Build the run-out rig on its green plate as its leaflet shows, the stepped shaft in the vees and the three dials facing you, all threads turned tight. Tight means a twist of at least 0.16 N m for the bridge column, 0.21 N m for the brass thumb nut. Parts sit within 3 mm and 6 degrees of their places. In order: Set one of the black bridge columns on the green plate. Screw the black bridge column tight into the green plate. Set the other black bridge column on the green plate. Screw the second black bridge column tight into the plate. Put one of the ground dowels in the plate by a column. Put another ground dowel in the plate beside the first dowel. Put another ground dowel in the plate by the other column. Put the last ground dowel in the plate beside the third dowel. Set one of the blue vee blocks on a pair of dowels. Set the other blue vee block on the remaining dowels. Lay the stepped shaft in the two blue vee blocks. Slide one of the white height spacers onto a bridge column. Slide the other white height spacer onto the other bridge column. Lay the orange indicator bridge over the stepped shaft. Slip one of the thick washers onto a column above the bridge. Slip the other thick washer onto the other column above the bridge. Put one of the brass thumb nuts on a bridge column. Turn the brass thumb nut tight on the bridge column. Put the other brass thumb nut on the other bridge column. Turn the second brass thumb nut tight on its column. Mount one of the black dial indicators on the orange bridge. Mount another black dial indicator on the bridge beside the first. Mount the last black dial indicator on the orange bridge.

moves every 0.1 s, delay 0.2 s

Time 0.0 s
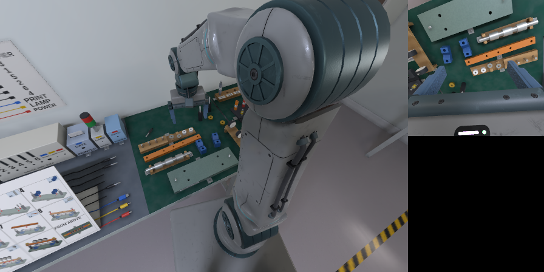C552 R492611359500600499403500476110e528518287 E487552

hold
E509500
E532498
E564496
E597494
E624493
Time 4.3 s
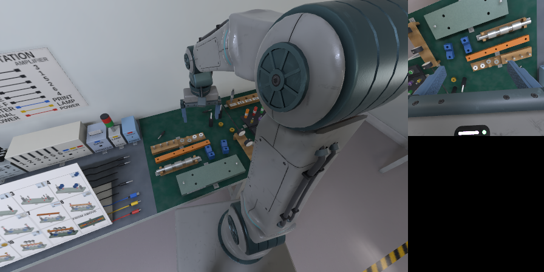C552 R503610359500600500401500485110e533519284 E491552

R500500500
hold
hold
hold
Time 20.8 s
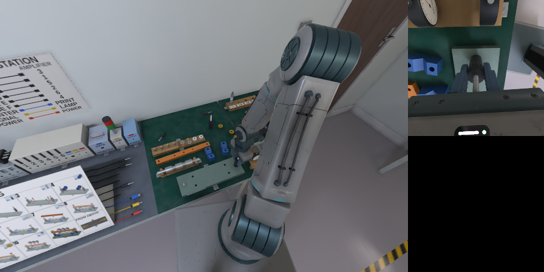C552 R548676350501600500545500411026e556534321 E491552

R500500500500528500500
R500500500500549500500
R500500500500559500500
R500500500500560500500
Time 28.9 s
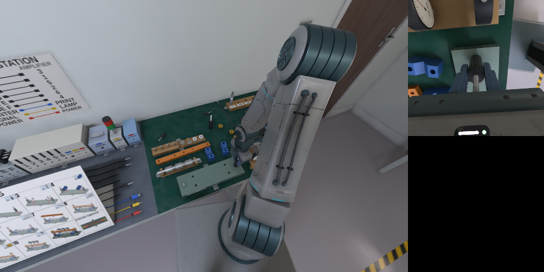C552 R548676350501600500537500407026e554534322 E491552

R501500500500560500500
R501500500500561500500
R501500500500561500500
R501500500501560500500
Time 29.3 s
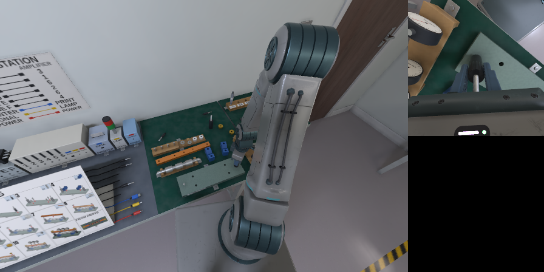C552 R548676350500600500453500412026e548533323 E491552

R501500500501560500500
R501500500500560500500
R501500500500560500500
R501500499500560500500
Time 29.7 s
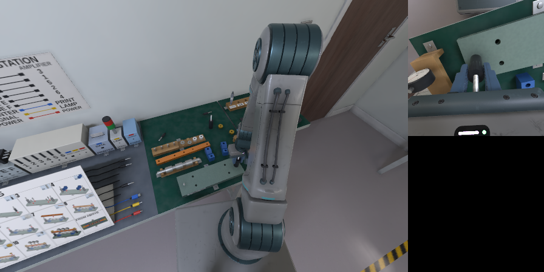C552 R547676350500600500402500482026e542533323 E491552

R501500499500560500500
R501500499500560500500
R501500499500560500500
R501500500500560500500
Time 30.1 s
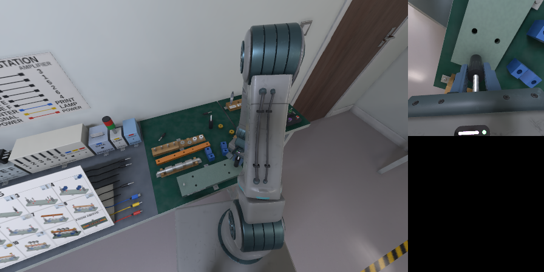C552 R547676350499600500432500574026e536534324 E491552

R501500500500560499500
R501500500500560499500
R501500500500560500500
R501500500500560500500
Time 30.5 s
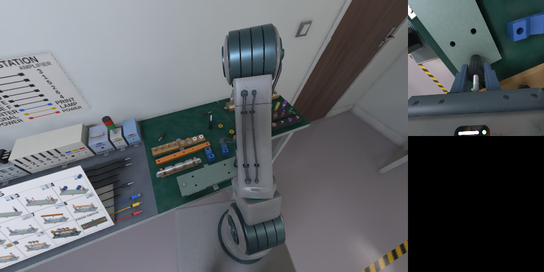C552 R547676350499600500504500600026e527535325 E491552

R501500500500560499500
R501500500500560499500
R501500500500560499500
R501500500500560499500
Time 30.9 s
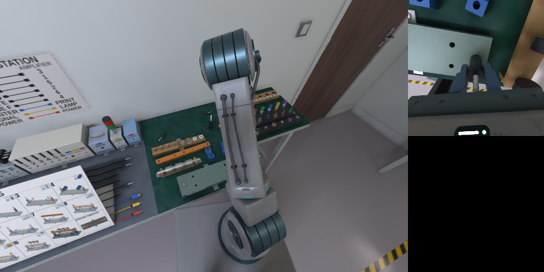C552 R547676350499600500581501559026e518538326 E491552

R502500500500560499500
R502500500500560499500
R502500500500560499500
R502500500500560499500
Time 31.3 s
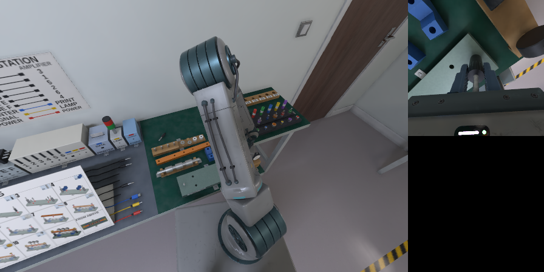C552 R547676350498600500593502464026e508542327 E491552

R502500500500543499500
R502500500500518499500
hold
R502500500500500499500
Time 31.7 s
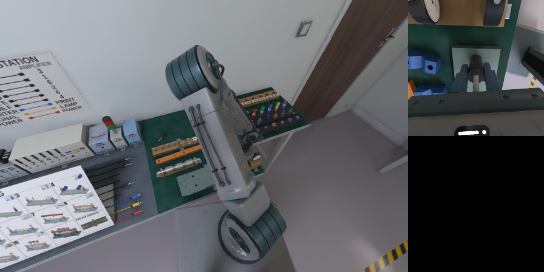C552 R546676350498600500546501411026e500546327 E491552

hold
R500500500500500500500
hold
hold
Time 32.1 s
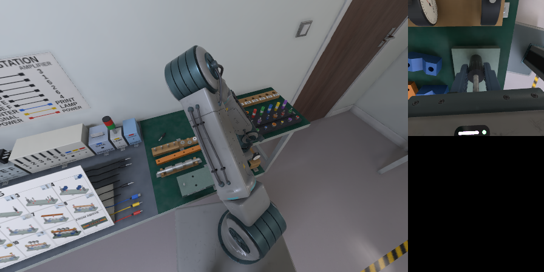C552 R546676350498600501545501411026e500546327 E491552

hold
hold
R500500500500500500500
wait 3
R500500500500500500510
R500500500500500500508
hold
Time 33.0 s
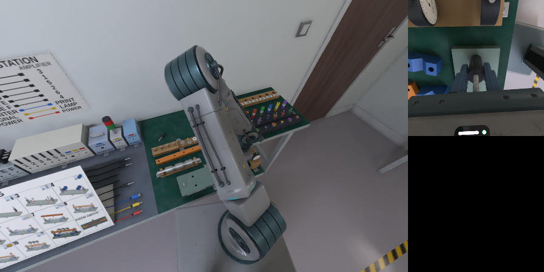C552 R546676350498600501544501410026e500546327 E491552

hold
R501500500500490500500
R502500500500468500500
R502500500500450500500
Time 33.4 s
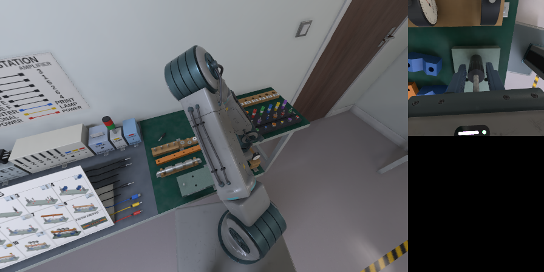C552 R546676350499600501544501410034e500546327 E491552

R502499500500444500500
R501499500500443500500
R500500500500443500500
R500500500500443500500e516493498
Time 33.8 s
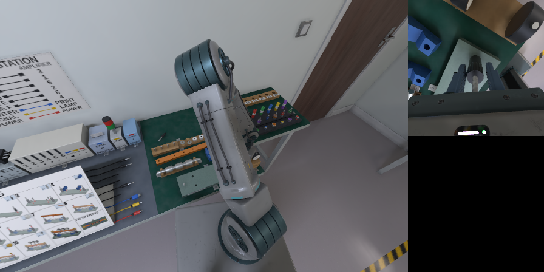C552 R547676350498600501588502453034e506543327 E491552

R500500500500443500500
R499500500500443500500
R500500500500443500500
R500500500499443500500
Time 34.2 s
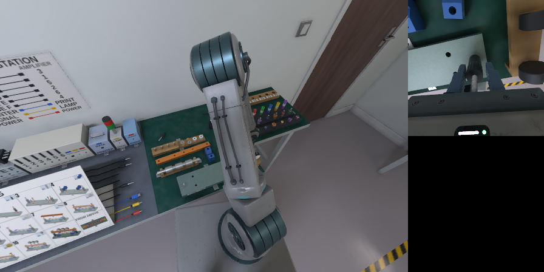C552 R547676350499600500593501536034e514539326 E491552

R500500500499444500500
R500500500500444500500
R501500500500443500500
R500499500500443500500
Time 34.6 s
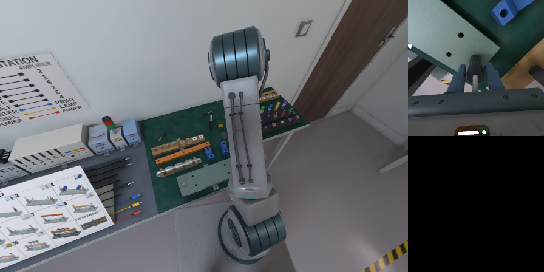C552 R547676350499600500536501593034e523536325 E491552

R499500500500444500500
R500500500500444500500
R500500500499443500500
R500500500499443500500
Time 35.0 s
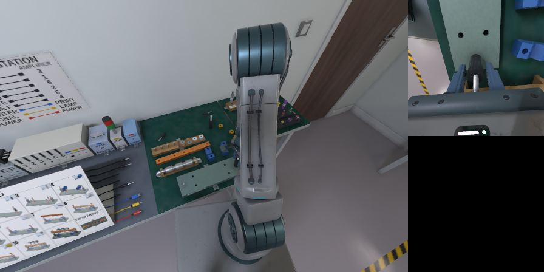C552 R547676350500600500463500593034e532534324 E491552

R500500500500444500500
R500500500500444500500
R500500500500444500500
R499500500500444500500
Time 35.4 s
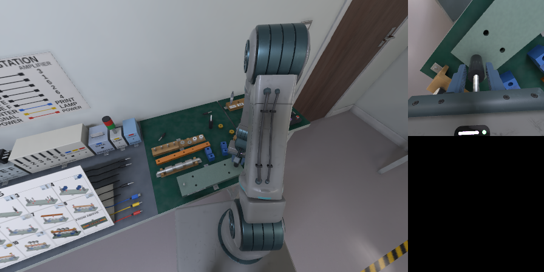C552 R547676350500600500403500524034e539534324 E491552

R500500500499443500500
R500500500499443500500
R500500500500444500500
R500500500500453500466
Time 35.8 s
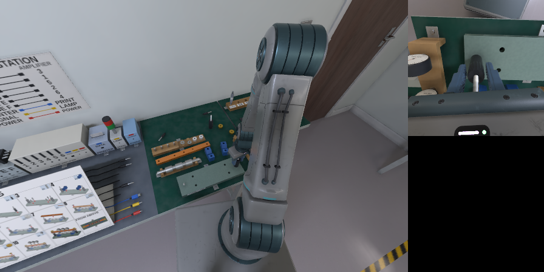C552 R547676350500600500418500443034e545533323 E491552

R500500500500474500500
hold
hold
R500500501500510500500
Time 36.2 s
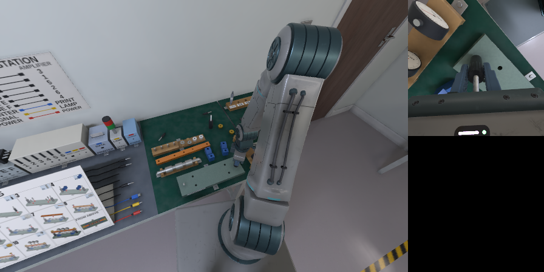C552 R548676350500600499467500405026e549534323 E491552

R500500501500532500500
R500500501501551500500
R500500501501559500500
R501500501501561500500
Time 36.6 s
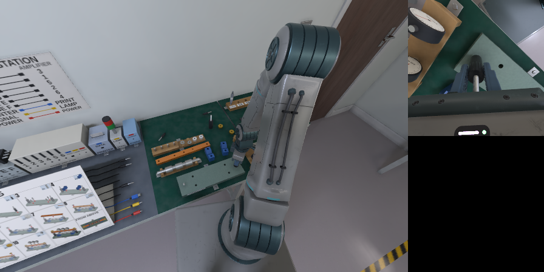C552 R548676350500600499451500413026e548534323 E491552

R501500501501560500500
R501500501500560500500
R501500501500560500500
R501500501500560499500
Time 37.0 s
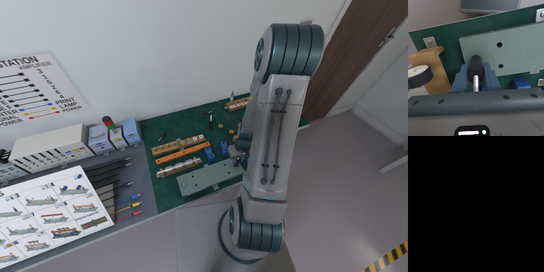C552 R547676350500600499404500472026e542533324 E491552

R501500500500560499500e479502503
R501500500500560499500
R502500500500560499500
R502500500500560499500
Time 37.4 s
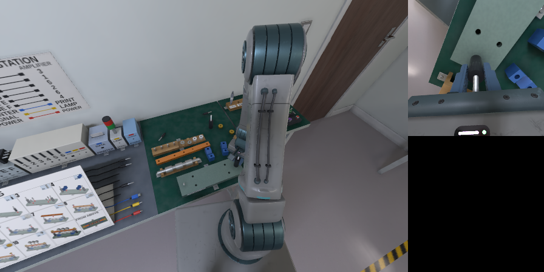C552 R547676350499600500424500565026e535534324 E491552

R502500500500559499500
R502500500500559499500
R502500500500560499500
R502500500500560499500
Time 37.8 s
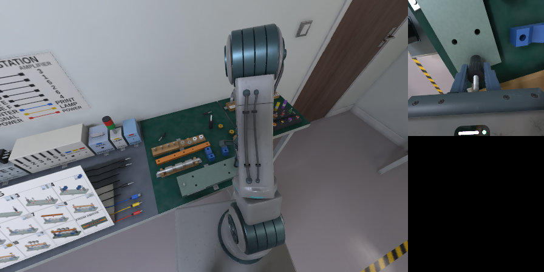C552 R547676350499600500492500600026e528535325 E491552

R502500500500560499500
R502500500500560499500
R502500500500559499500
R502500500500559499500
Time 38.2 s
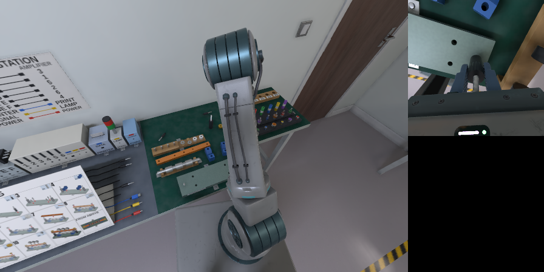C552 R547676350498600500579501561026e518538326 E491552

R502500500500560499500
R502500500500551499500
R502500500500528499500
hold
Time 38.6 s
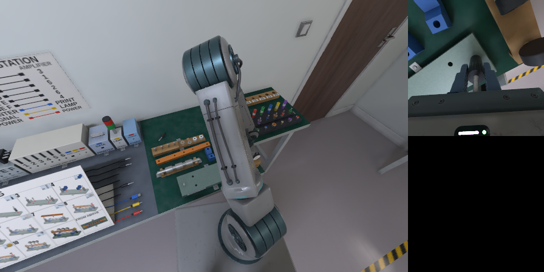C552 R547677350498600500597502477026e508542327 E491552

hold
R502500500500506500500
R502500500500512500500
R502500500500515499500
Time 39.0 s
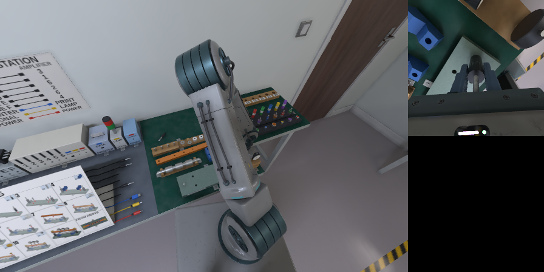C552 R546677350498600500589502455026e505544327 E491552

R501500499500514499500
R501499499500509500500
hold
hold
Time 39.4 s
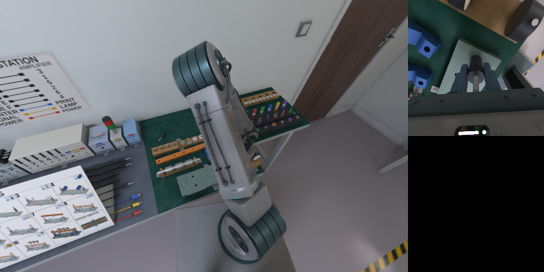C552 R547677350499600501579501439026e504544327 E491552

R501500499500501500510
R501499499500501500508
hold
R500500500
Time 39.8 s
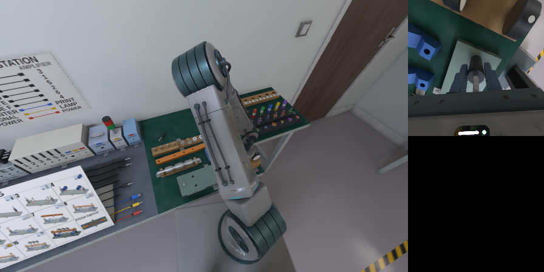C552 R547677350499600501577502437028e504544327 E491552

R500499500
R500488500
R500474500
R499458500
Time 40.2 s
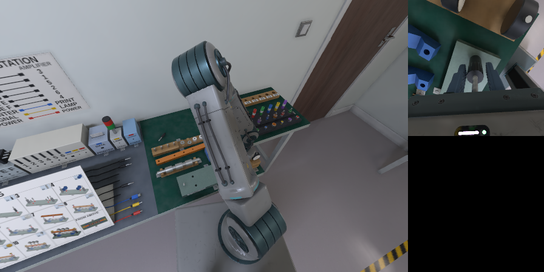C552 R547676350499600501577502436034e504544327 E491552

R500446500e489475454
R500443500e479484455
R500447500e471497463
R499459500e471505476
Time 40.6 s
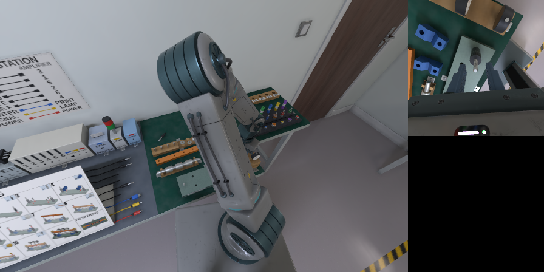C552 R547656350499600501577501436034e501535313 E491552

R500472500e477508488
R500486500e487506496
hold
hold
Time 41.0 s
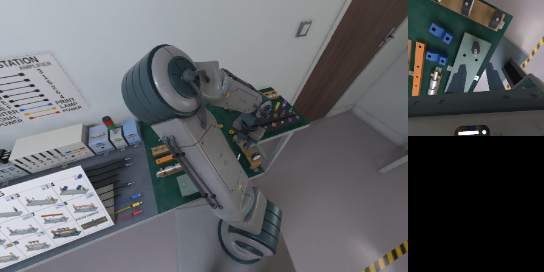C552 R547640350499600500577501436034e491535301 E491552

hold
B499500500
B490500500
B475500500
R501499498 B461500500
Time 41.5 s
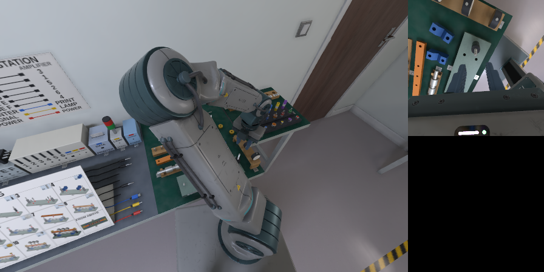C552 R547640349499600500577501436034e489536301 E491552

B455500499
B459500499
B472500499
hold
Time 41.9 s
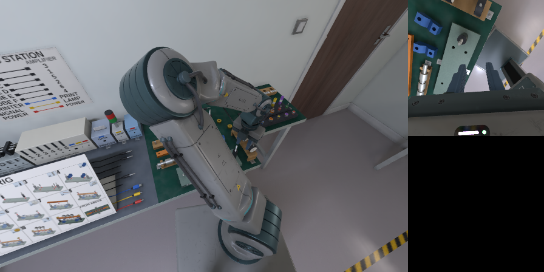C552 R547640350499600500577501436034e490536299 E491552

hold
hold
hold
hold
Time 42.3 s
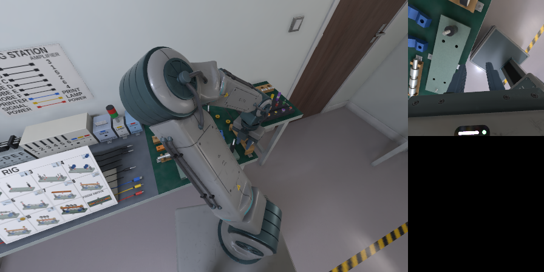C552 R547640350499600500577501436034e490536301 E491552

hold
R497501507500491500500e494507506
R495502515500480500516e495508510
R491504525500468500500
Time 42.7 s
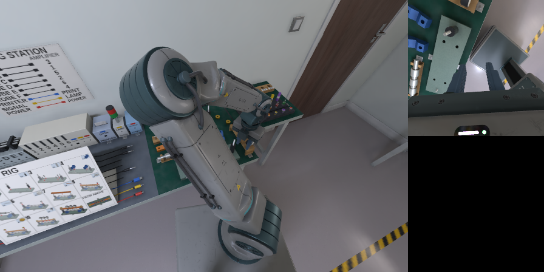C552 R547640350499600500577501436034e489536301 E491552

R489505531500459500500
R487506535500454500500
R486506537500451500500
R486506537500450500500
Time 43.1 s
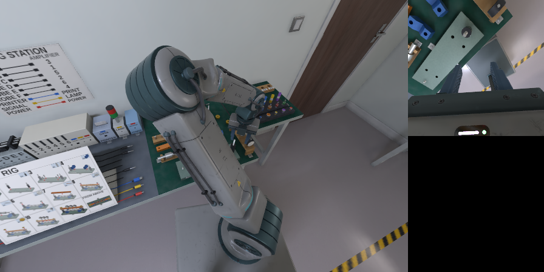C552 R543642359499600500597501475050e491537305 E491552

R486505537501451500500
R486506537501451501500e510506520
R486506537500451501500
R486506537500451500500
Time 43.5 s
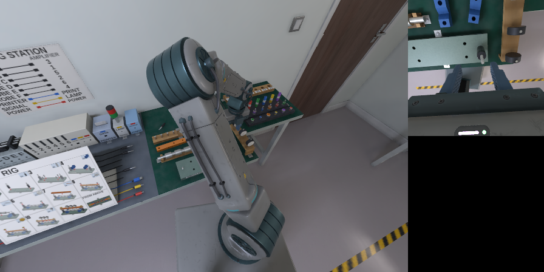C552 R538644373500600499592501538050e497537313 E491552

R486506537500451500500
R486506537500450500500
R486506537501450500500
R486506537501451501500
